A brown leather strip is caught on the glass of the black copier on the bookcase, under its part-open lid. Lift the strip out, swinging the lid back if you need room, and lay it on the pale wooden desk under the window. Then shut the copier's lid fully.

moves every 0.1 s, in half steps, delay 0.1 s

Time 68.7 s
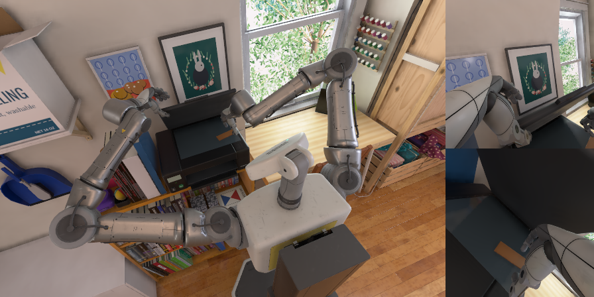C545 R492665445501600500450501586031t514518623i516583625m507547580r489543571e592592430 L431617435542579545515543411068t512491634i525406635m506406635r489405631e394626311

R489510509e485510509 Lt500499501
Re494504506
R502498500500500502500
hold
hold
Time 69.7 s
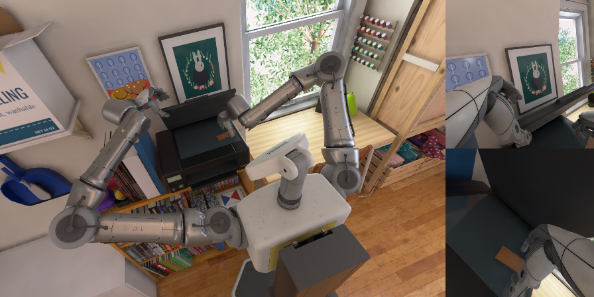C545 R487672449500600500450500586031t514518623i516583625m507547580r489543571e587596434 L431617435542579545515543411069t512491634i525406635m506406635r489405631e394626311

R504520500
R504510498
hold
hold
hold
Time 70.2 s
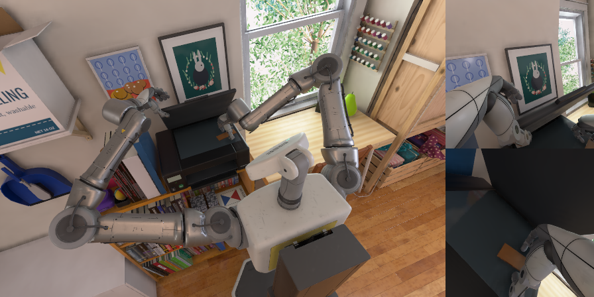C545 R487676450499600501450499586031t514518623i516584624m507547580r489543571e587598436 L431617435542579545515543411068t512491634i525406635m506406635r489405631e394626311

Rt500502500i500498500
Rt501505500i501495500
Lt500500501
Ri501495500
Ri500495500
Rt500501500i500495500 Lt500499500
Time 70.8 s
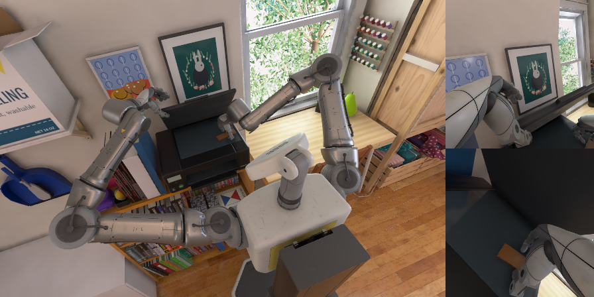C545 R487676450499600501450499586025t515522622i517580624m507547580r489543571e587598436 L431617435542579545515543411070t512492634i525406635m506406635r489405631e394626311

Rt499496500i500495500
Ri500495500
hold
R504504498i501496500
Ri501496501
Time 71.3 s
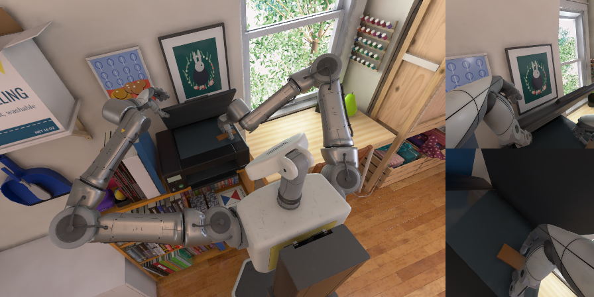C545 R487676450499600500450499586025t515520622i517574623m507547580r489543571e587598436 L431617435542579545515543411070t512492634i525406635m506406635r489405631e394626311

Ri501496501
Ri500496501
Ri500496500
Ri500495500
hold
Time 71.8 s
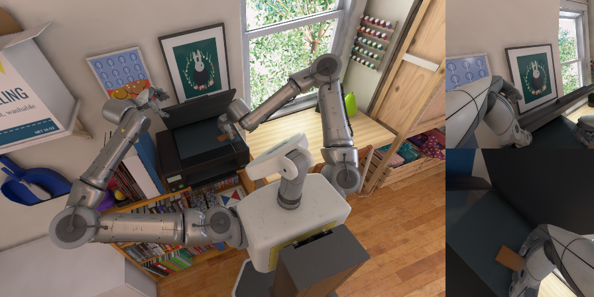C545 R487676450499600500450499586023t515519622i518569623m507547580r489543571e586598436 L431617435542579545515543411070t512492634i525406635m506406635r489405631e394626311

Ri500496501
Ri500496501 Lt500498499
hold
Rt500504500i500499499m500500499
Rt501507499i501497498m500500497r500500497 Lt500499500
Rt501507499m500500496
Rt500506500r500500497
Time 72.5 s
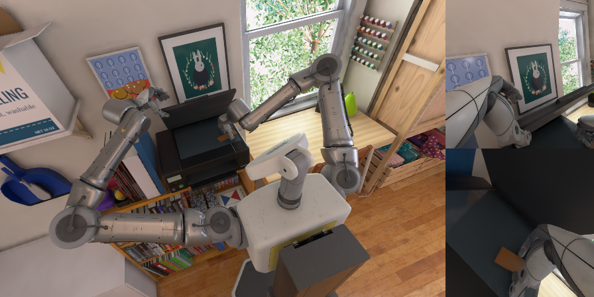C545 R487676450500600500450500586020t515520622i519566623m507547579r489543571e586598436 L431617435542579545515543411068t512491633i525406635m506406635r489405631e394626311

Rt500505500m500500497r500500497 Lt500500501
Rt500505500m500500497r500500497
R504496500
R504488500t500505500m500500497r500501497
R504482498e503490490 Lt500499500
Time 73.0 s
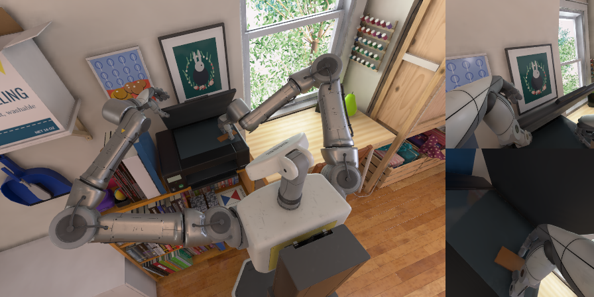C545 R487676449500600500450500586020t515521622i519566623m507547574r489543566e587598436 L431617435542579545515543411069t512492634i525406635m506406635r489405631e394626311

R504476496i500495499m500500497r500501497
R504474494
R504472494t500505499m500501498r500501498
R504476494
R504478494
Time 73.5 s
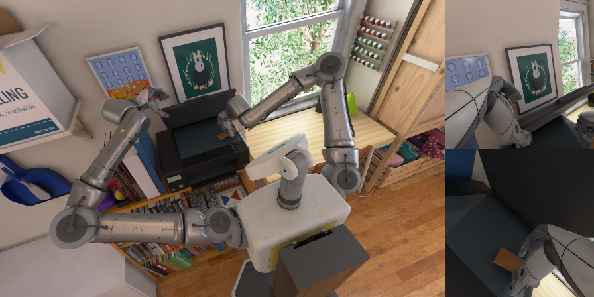C545 R488670449500600500450500586019t515521622i518566624m507547570r489545562e588595433 L431617435542579545515543411070t512492634i525406635m506406635r489405631e394626311

hold
R502494498
hold
hold
R514498499 Lt500498500
R528498499
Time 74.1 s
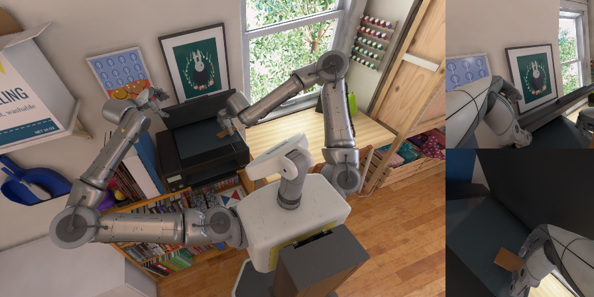C545 R488668448500600500450500586020t515521622i518566624m507548570r489545562e588594432 L431617435542579545515543411070t512492634i525406635m506406635r489405631e394626311

R552496501500498500500
R574494500500496500500e570502498
R596492499500494500500e595504491
R610494500e611512488
R618502504498496500500e619524486
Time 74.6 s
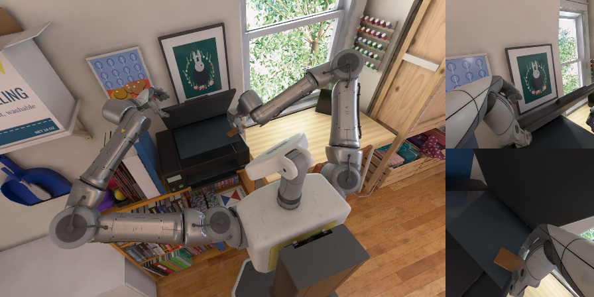C545 R502667448499600500447499585020t515521622i518566624m507548570r489545562e604595431 L431617435542579545515543411069t512492634i525406635m506406635r489405631e394626311

R618512510498494500500e619536484
R611530520500494498500e609548488
R597546525500496498500e591544485
R563546521498496498500e540488462
R537532516e495434438
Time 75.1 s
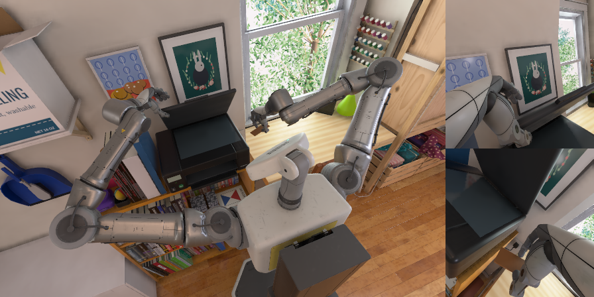C545 R530672452499600500444499583020t515521622i518566624m507548570r489545562e633604427 L431617435542579545515543411069t512492634i525406635m506406635r489405631e394626311

R523522511e471418434
R521522511e469440450
R523524513e475462471
R523526515500500500500e485482487
R525536519t500505499i501495498
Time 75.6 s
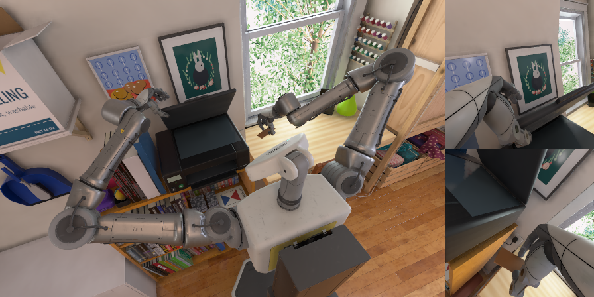C545 R537680456500600499443500582020t515521622i518566624m507548570r489545562e630590414 L431617435542579545515543411069t512491634i525406635m506406635r489405631e394626311

R530566530500498500500t500505499e529564558
R534590544t500505499e546604583
R535602552500498500500t500505499e548622585
R533602552t500505499e542622570
R532600548502496502500t500505499e539616556
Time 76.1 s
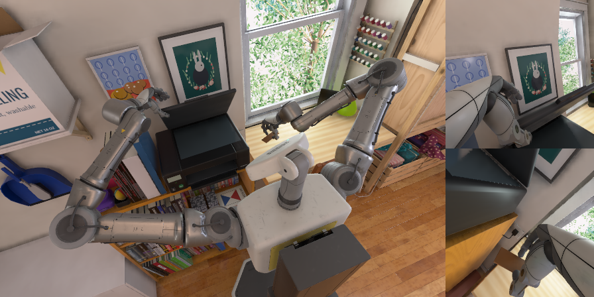C545 R544698465500600499441501581020t515521622i519566624m507548570r489545562e637606427 L431617435542579545515543411069t512492634i525406635m506406635r489405631e394626311

R532598548t500505499e532606544 Lt500498500
R531600550t500505499e518590537
R529602550500498500500t500505499
R529600550t500505499
R529600550502498502500t500505499
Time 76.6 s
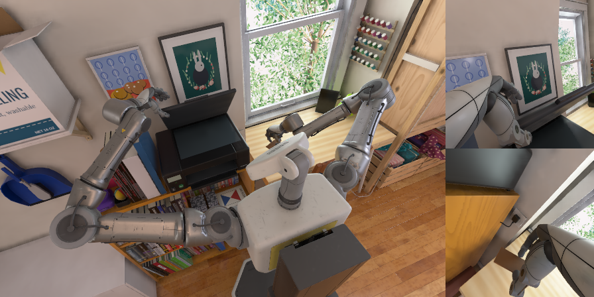C545 R552724478500600499439501580020t515521622i519566624m507548570r489545562e643631438 L431617435542579545515543411069t512492634i525406635m506406635r489405631e394626311

R529600550502498502500t500505499
R529600550t500505499
R529600550500498502500t500505499e489572523
R527600550502496502500t500505499
R527600550t500505499
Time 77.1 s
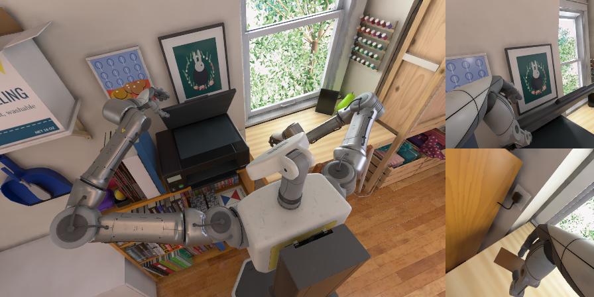C545 R559751491500600499438501578020t515521622i519566624m507548570r489545562e643650444 L431617435542579545515543411069t512492634i525406635m506406635r489405631e394626311

R526598545t500505499
R522592537500498502500t499505499
R515582527t499505499
R505570514502500500500t499505499
R502558504t499505499
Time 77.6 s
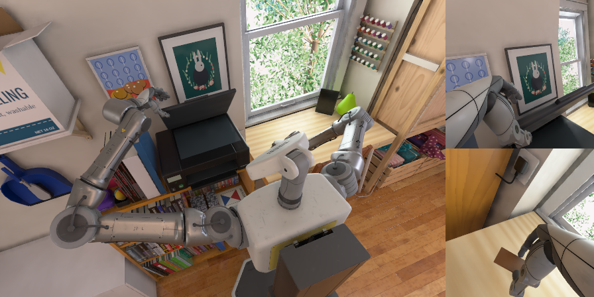C545 R566776501500600499436501577020t515521622i519566624m507548570r489545562e640670447 L431617435542579545515543411069t512492634i525406635m506406635r489405631e394626311

R500546500t499505499
R500536500t499505499 Lt500498500
R500524500t499505499
R500514498t499505499
R500506498t499505499
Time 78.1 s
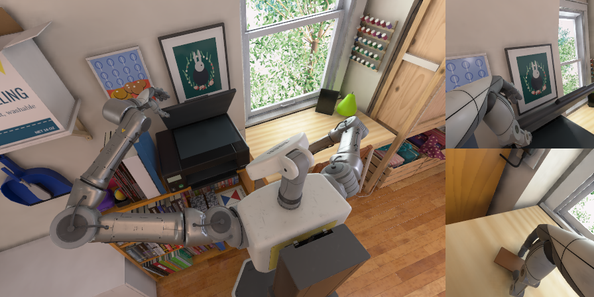C545 R566788502500600500436500577020t515521622i519566624m507548570r489545562e639682446 L431617435542579545515543411069t512492634i525406635m506406635r489405631e394626311

Rt499506499
Rt499506499
Rt499506499
Rt499504500i500497499 Lt500502500i500498500m500497500r500498500
R502502498t500501500i500499500 L502500496t499506500i500494500m500494500r500494500
R502500498t500499500i500501500 L502502494498502500500t498511500i500491500m500491500r500491500
R502498498 L504504494t498513500i500490500m500490500r500490500
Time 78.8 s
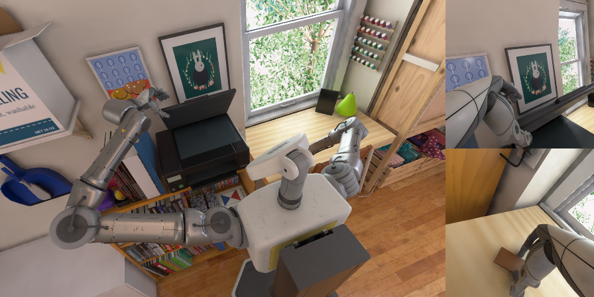C545 R566788502500600500436500577020t515520622i519565623m507548570r489545562e639682446 L431617435542579545515543411076t511495634i525402636m506402635r489402631e394626311

R502496496t500498500i500502500 L504502492t498512500i500492500m500489500r500490500
Ri500502500 L505502490t499509499i500494500m500490500r500491500
R500492498t499496503i499505500 L505508482498502502500i500494500r500493500
R500486498t499494505i499511500m500499505r500499504e494486506 L508524468494506504500
R500476498t497489509i498517503m500499507r500499506e496476506 L510538452490512505500i500497499
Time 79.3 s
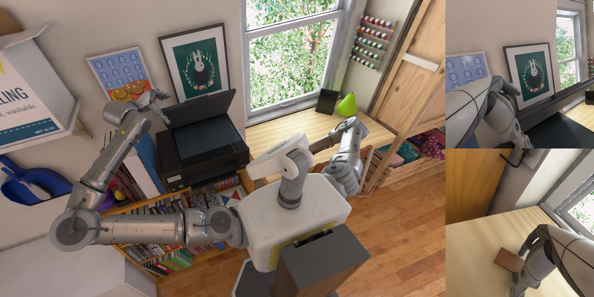C545 R566787502500600500436500577026t514517623i518570623m507548570r489545562e640682446 L432619433542580542513541410104t509510633i525389635m507388635r489387631e394626310

R500462498t497488509i498517506m500499508r500498507e496466508 L515548441485514509500i500499500
R500450498t498489507i499513509m500500505r500499506 L515554437481516511500
R502440498t498491503i500511509m500500503 L513554443481520515500
R502434496t499493501i500511506m500500502 L509556450481522519500
R502424494t498491500i500511503r500500501 L506562456481520523500
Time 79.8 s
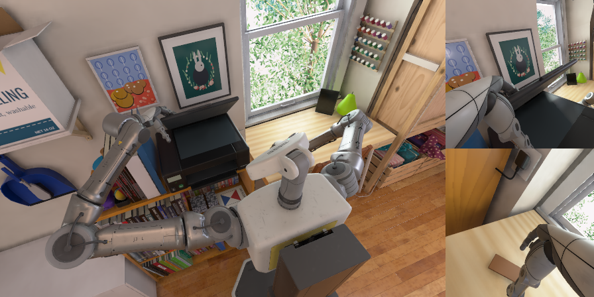C545 R566776502500600500436500577053t510501634i516594634m507547579r489543571e640672447 L435633418539589525496529404104t509511633i525387635m507387635r489386631e394629301

R503420490t498490499i500511500 L506568458481516525500
R505426488i500510500 L508572456483516525500
R505442490i500509498 L508572456485514527500
R502460494i500506499 L508572462487510527500
R502476496 L507566472489508525500
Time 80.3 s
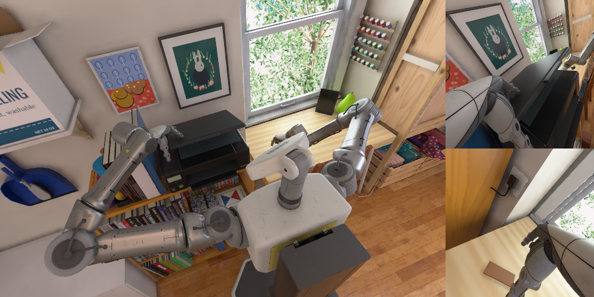C545 R567759500500600500436500577073t509490633i516610634m507547580r489543571e643656445 L436652406519598508477512403104t509511633i525387635m507387635r489386631e395631297

L507556482491504522500
L507542490493502516500
L506534492495502512500m500502500
L504530494495502510500
L504526494497500510500
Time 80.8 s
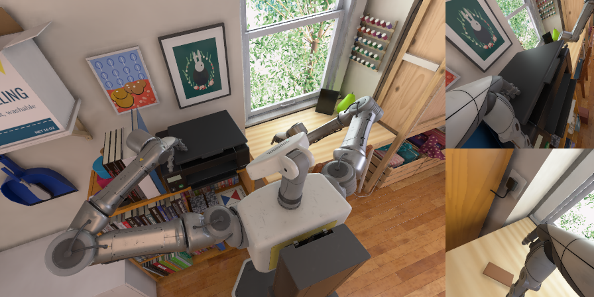C545 R567757500500600500436500577074t509490633i516612634m507547580r489543571e643653444 L436665403504600501473502404104t509511633i525387635m506387635r489386631e395632297

L504518496498500506500
L502508498
hold
hold
Lm500500501
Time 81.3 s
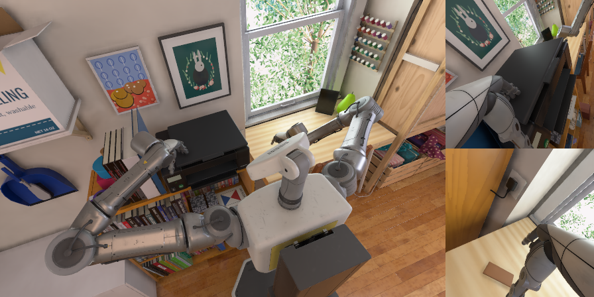C545 R567757500500600500436500577074t509490633i516612634m507547580r489543571e643653444 L437668403500600501473501404104t509511633i525387635m506388634r489386631e394632298

R500498500
R498498500 Lm500500502
hold
hold
Lm500499501
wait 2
L500500498
L500490498
L502472498m500499500
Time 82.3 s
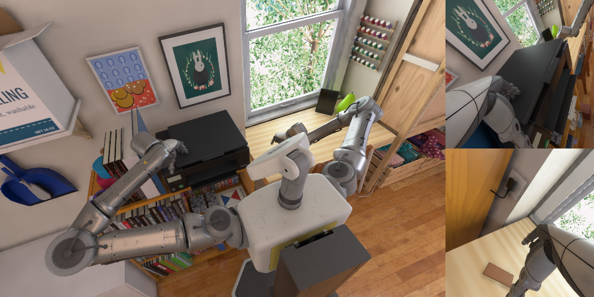C545 R566757500500600500436500577074t509490633i516612634m507547580r489543571e643653444 L437667402500600501473501404104t509511633i525387635m506388636r489386631e395632297

L502450496
L503432490m500500499
L501422482
L499418474
L498418466
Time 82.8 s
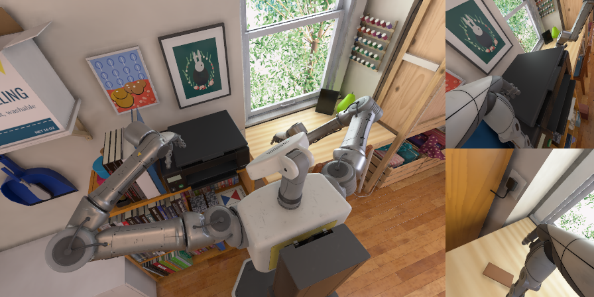C545 R566757500500600500436500577074t509490633i516612634m507547580r489543571e643653444 L437655401501600500473500404104t509511633i525387635m506387635r489386631e395630299

L500428466
L500438470
L499456478
L501472486
L500486492
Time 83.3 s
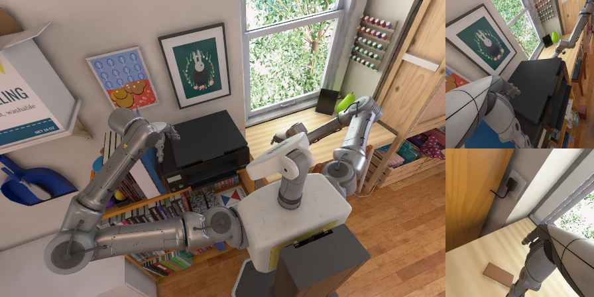C545 R566757500500600500436500577074t509490633i516612634m507547580r489543571e643653444 L436638394501600500473500404104t509511633i525387635m506387635r489386631e395628299

hold
hold
R500498498
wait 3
L500500496
hold
hold
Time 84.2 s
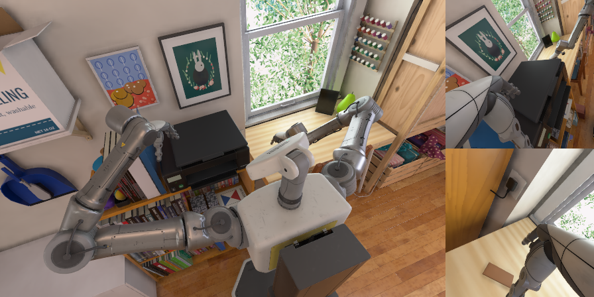C545 R566757500500600500436500577074t509490633i516612634m507547580r489543571e643653444 L436636393501600499473500404104t509511633i525387635m506387635r489386631e395628299

hold
hold
hold
hold
hold
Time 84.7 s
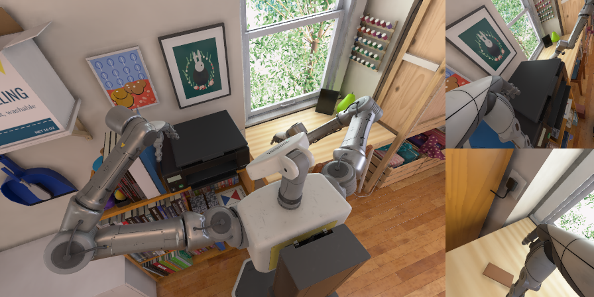C545 R566757500500600500436500577074t509490633i516612634m507547580r489543571e643653444 L436636393501600499473500404104t509511633i525387635m506387635r489386631e395628299

hold
hold
hold
hold
hold
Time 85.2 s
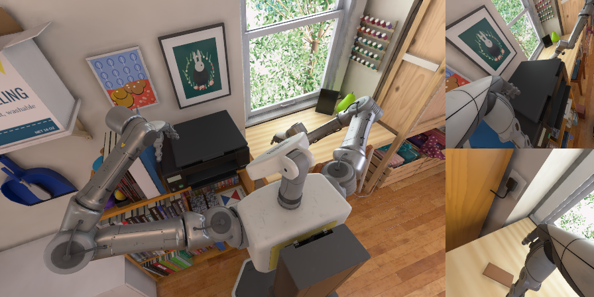C545 R566757500500600500436500577074t509490633i516612634m507547580r489543571e643653444 L436636393501600499473500404104t509511633i525387635m506387635r489386631e395628299

done
